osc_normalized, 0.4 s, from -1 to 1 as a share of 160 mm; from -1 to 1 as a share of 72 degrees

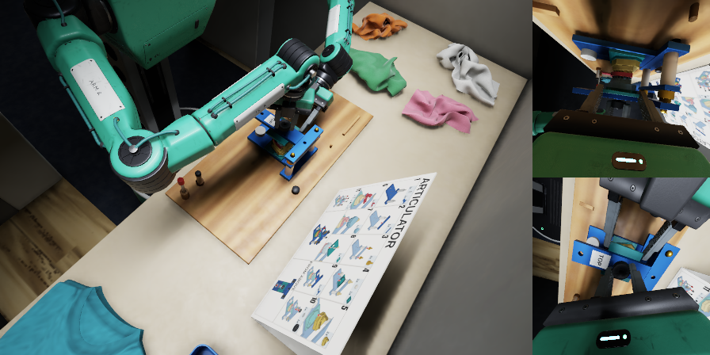R 536 -1 939, 0 0 -100, 86 51 0, 30. L 534 41 909, 1 -88 -47, 100 1 1, 65. Base. Camera 805 -487 1612, -26 42 -87, 77 63 7

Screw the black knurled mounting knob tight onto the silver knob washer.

[0.001, -0.001, 0.005, -0.003, -0.001, -0.254, 0.99, 0.000, 0.000, 0.000, 0.000, 0.000, 0.000, 0.00, 0.000, 0.000, 0.000]
